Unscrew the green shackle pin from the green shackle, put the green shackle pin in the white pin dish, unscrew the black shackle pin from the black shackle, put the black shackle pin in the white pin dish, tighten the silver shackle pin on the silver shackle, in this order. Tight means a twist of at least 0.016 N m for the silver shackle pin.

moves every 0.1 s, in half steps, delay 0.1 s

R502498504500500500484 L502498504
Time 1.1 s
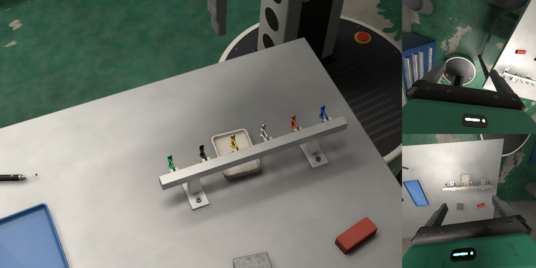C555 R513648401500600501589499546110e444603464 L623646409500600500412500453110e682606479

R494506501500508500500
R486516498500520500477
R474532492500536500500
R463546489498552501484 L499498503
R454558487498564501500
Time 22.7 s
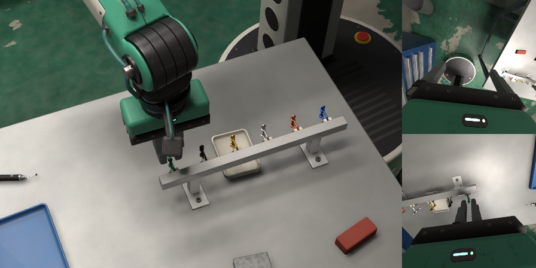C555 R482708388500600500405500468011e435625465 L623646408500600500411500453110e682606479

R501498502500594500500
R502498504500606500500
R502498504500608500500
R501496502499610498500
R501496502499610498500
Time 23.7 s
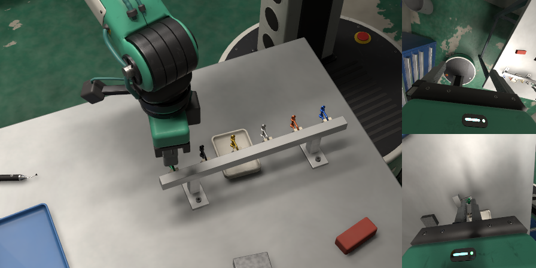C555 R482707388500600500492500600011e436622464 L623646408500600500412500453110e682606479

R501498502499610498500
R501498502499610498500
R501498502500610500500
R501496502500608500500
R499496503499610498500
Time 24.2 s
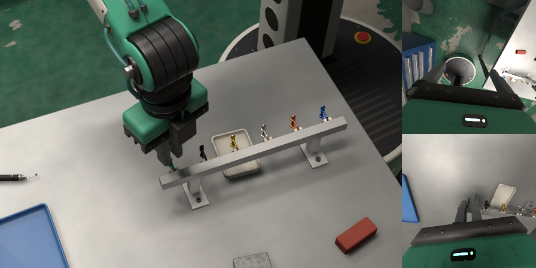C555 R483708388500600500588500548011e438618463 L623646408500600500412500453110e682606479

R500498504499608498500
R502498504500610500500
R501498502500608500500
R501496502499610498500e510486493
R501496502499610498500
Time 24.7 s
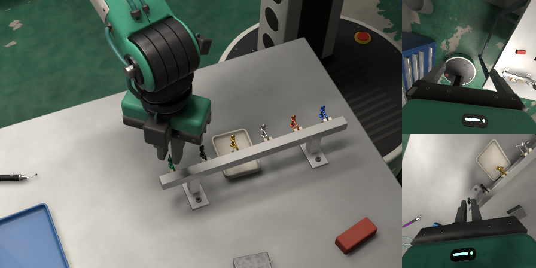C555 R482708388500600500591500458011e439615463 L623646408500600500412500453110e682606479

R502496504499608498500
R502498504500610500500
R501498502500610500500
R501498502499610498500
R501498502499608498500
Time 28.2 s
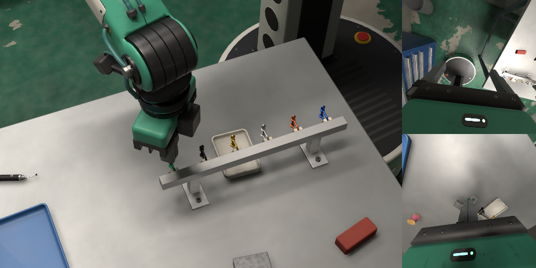C555 R482708388500600500517500599001e436621464 L623646408500600500412500453110e682606479

R502496504500390500500
R502496504498392501500
R502496504498392501500
R502496504500390500500
R502496504500390500500
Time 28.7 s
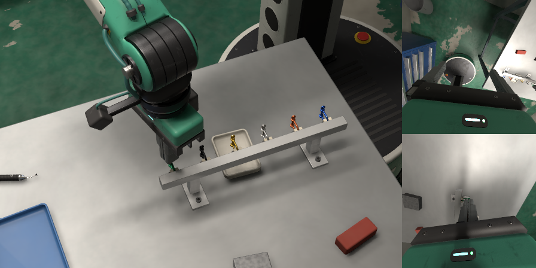C555 R482707388500600500430500572001e435623465 L623646408500600500412500453110e682606479

R502496504498390501500
R502496504498390501500
R502496504500400500511
R502498504500438500500
R499498503500478500500
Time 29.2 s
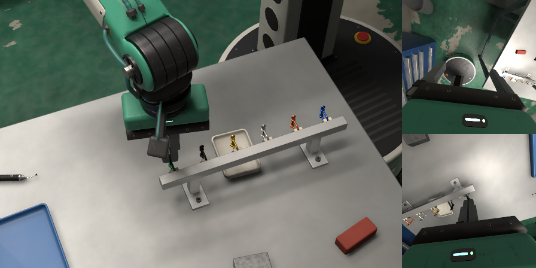C555 R482707388500600500403500477010e435625465 L623646408500600500412500453110e682606479

hold
hold
hold
R502496504500548500500
R502496504500594500500
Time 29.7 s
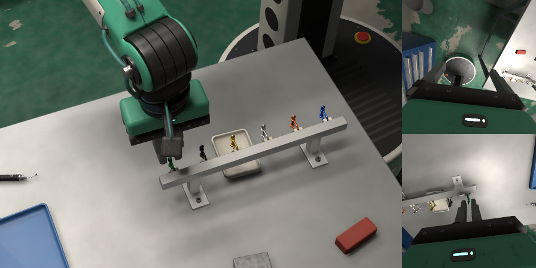C555 R482708388500600500405500468011e435625465 L623646408500600500412500453110e682606479

R501498502500608500500
R501498502500610500500
R501496502500608500500
R501496502500608500500
R499498503500610500500
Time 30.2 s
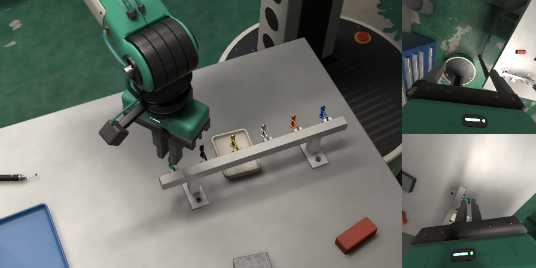C555 R482707388500600500420500560011e435623464 L623646408500600500412500453110e682606479

R500498504500610500500
R502498504500608500500
R501498502499608498500
R501496502499610498500
R501496502500610500500
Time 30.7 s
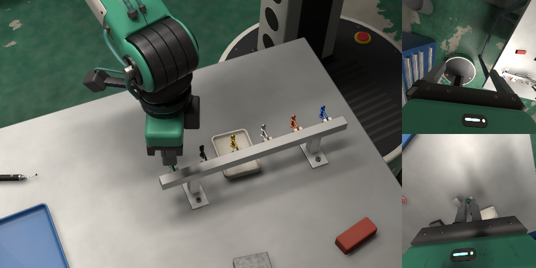C555 R482708388500600500512500599011e436621464 L623646408500600500412500453110e682606479

R502498504500608500500
R501498502500608500500
R501496502500610500500e507488492
R501498502500610500500
R502498504499610498500
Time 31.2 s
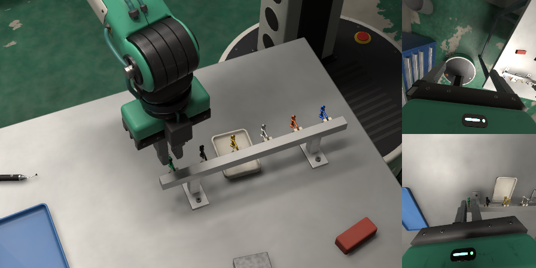C555 R482707388500600500596500529011e438617463 L623646408500600500412500453110e682606479

R502496504499610498500
R499496503500610500500
R499498503500608500500
R501498502499608498500
R501496502499610498500
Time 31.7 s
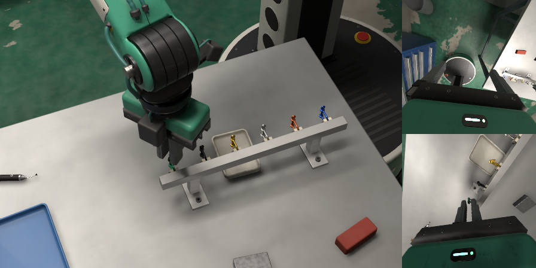C555 R482708388500600500580501440011e439614463 L623646408500600500412500453110e682606479

R502496504500610500500
R502498504500608500500
R501498502500610500500e514478491
R501496502497608499500
R502498504497608499500
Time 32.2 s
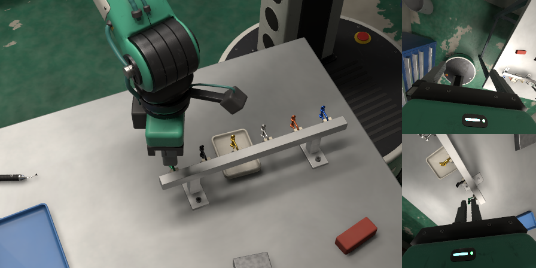C555 R482707388500600501487501401011e442609461 L623646408500600500412500453110e682606479

R502498504500602500500
R501498502500562500500
R499496503500522500500
hold
R501498502500498500488
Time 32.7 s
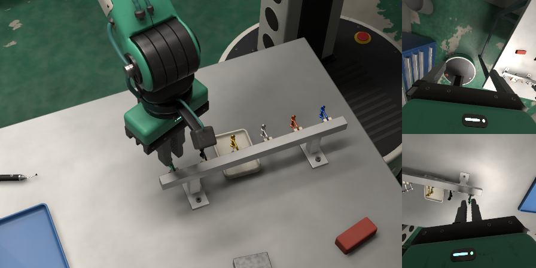C555 R482707388500600500426500433011e445604460 L623646408500600500412500453110e682606479

R501498502
hold
hold
R502498504500492500500
R502498504500454500500
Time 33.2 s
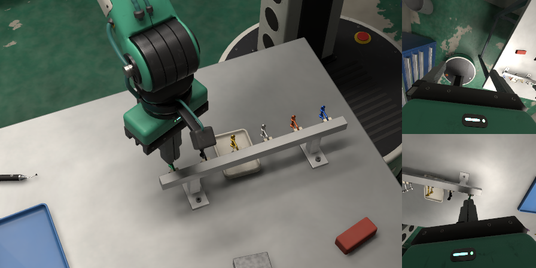C555 R482707388500600500427500432000e445604460 L623646408500600500412500453110e682606479

R502498504500412500500
R500498504500394500500
R500498504500392500500e487524502
R499498503500392500500
R499498503500392500500
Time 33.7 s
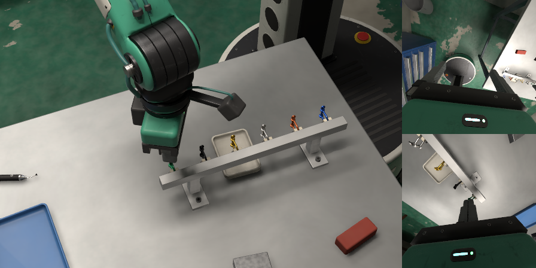C555 R482707388500600500494500400000e442609462 L623646408500600500412500453110e682606479

R499498503500390500500
R501498502501392502500
R500498500501390502500
R500498500500390500500
R500498500498392501500
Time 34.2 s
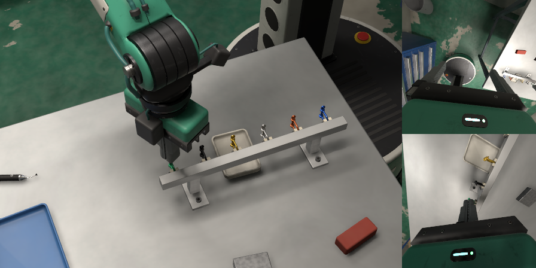C555 R482707389500600501584500445000e439615463 L623646409500600500411500453110e682606479

R500498500498392501500
R500498500498390501500
R500498500498390501500
R503498501498390501500
R503498501498392501500
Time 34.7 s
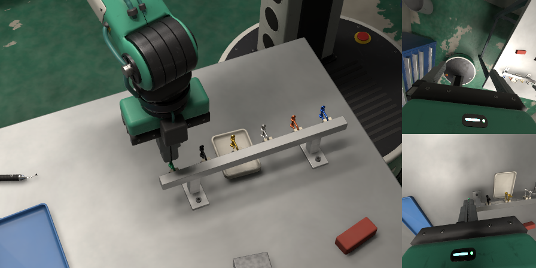C555 R482707389500600500589500545000e437619464 L623646409500600500412500453110e682607479

R503498501500392500500
R503498501500390500500
R503498501498390501500
R504498503498390501500
R504498503500392500500
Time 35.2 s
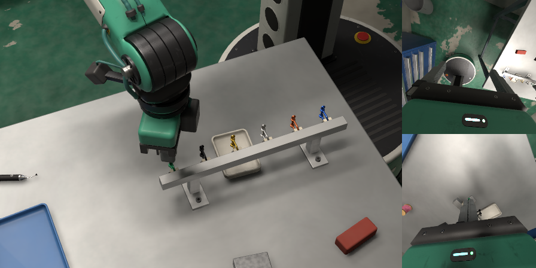C555 R482707388500600500506500600000e436622464 L623646408500600500412500453110e682607479

R504498503500392500500
R504498503500390500500
R502498504500390500500
R503498505499390498500
R503498505499390498500
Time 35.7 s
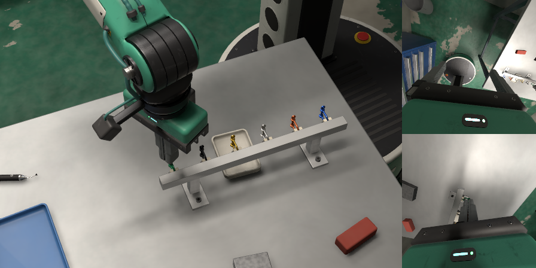C555 R482707388499600501417499555000e435624464 L623646408500600500412500453110e682606479

R503498505500392500500
R503498505500398500511
R500498504500436500500
R500498504
R501498502500498500500
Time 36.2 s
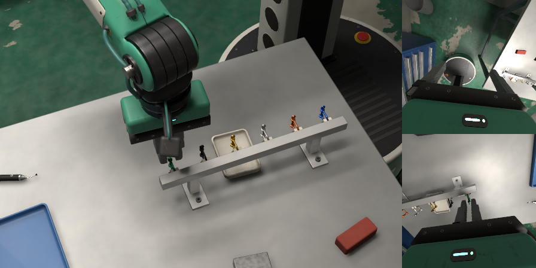C555 R482707388500600500405500469011e435625465 L623646409500600500411500453110e682606479

hold
hold
hold
R502496504500546500500
R502496504500592500500
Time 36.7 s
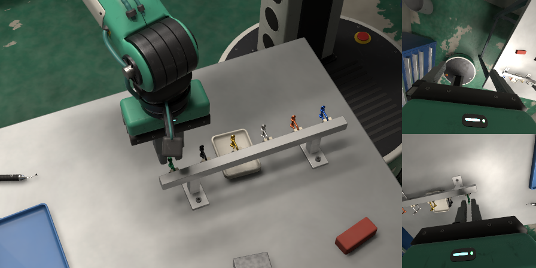C555 R482707388500600500405500468011e435625465 L623646408500600500412500453110e682606479

R501498502500608500500
R499498503500608500500
R499496503499610498500
R501496502499610498500
R502498504500610500500
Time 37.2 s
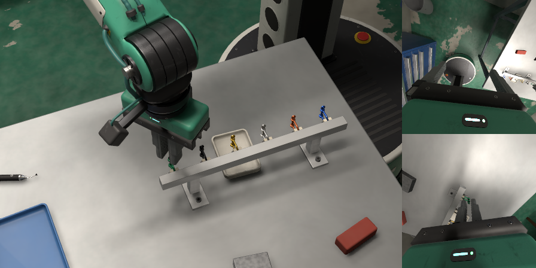C555 R482707388500600500420500560011e435623465 L623646408500600500412500453110e682606479

R502498504500610500500
R501498502500610500500
R501496502500610500500
R501496502500610500500
R501498502500610500500
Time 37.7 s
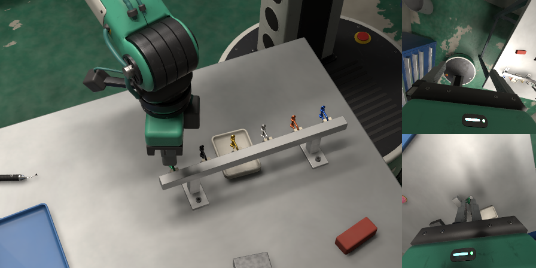C555 R482707388500600500513500599011e436622464 L623646408500600500412500453110e682606479

R499498503499608498500e506488495
R500498504499600498500
R502496504500562500500
hold
hold
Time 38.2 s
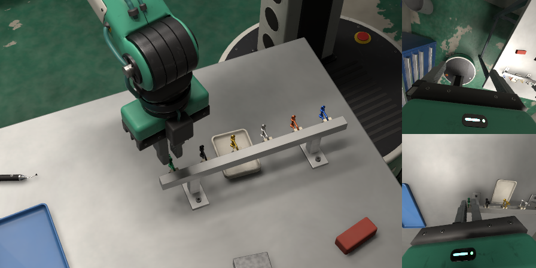C555 R482707388500600500585500552011e437618464 L623646409500600500412500453110e682607479

R501498502500500500489
hold
hold
hold
R502498504500494500500
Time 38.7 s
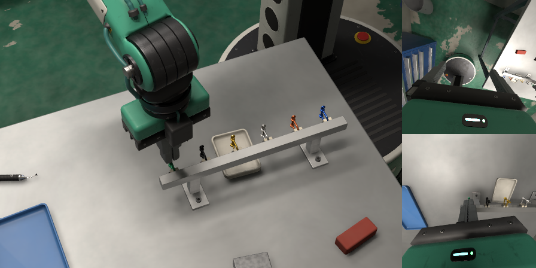C555 R482707388500600500586500551001e437619464 L623646408500600500412500453110e682606479

R502498504500462500500
R500498504500426500500
R500498504500412500500
R500498504500410500500
R502498504500410500500
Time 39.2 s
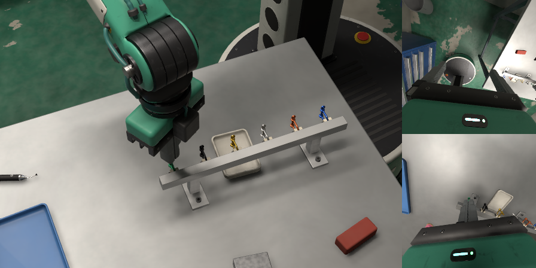C555 R482707388500600500554500584001e437620464 L623646408500600500412500453110e682607479

R501498502500410500500
R499498503500410500500
R499498503498408501500
R499498503499410503500
R499498503499416503500
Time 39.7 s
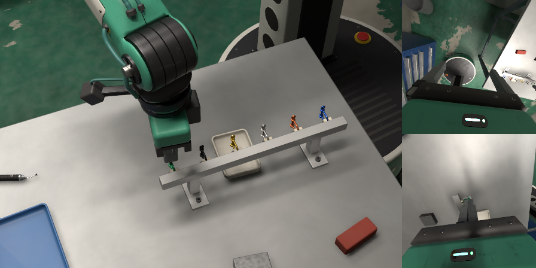C555 R482707388501600500470500595001e436622465 L623646408500600500412500453110e682606479

R501498502500448500500
R501496502500482500500
R501494502
hold
R499494503
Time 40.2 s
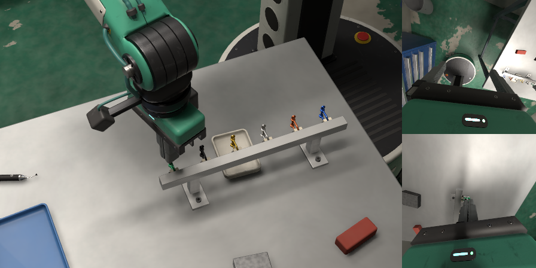C555 R482707388500600500435500576000e435623465 L623646408500600500412500453110e682607479

hold
hold
hold
R501490502
R501482502
R502474504
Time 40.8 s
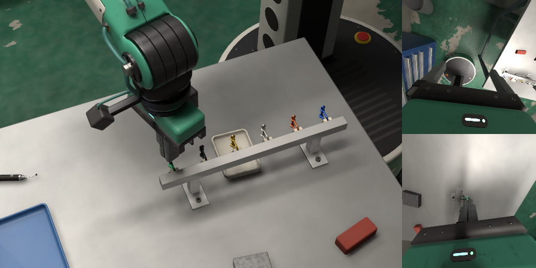C555 R482706388500600500435500576001e435623465 L623646408500600500412500453110e682607479

R501470506500502500500
R505464515497516495500
R512462525497534488500
R520470541499560479500
R525484552500584467500
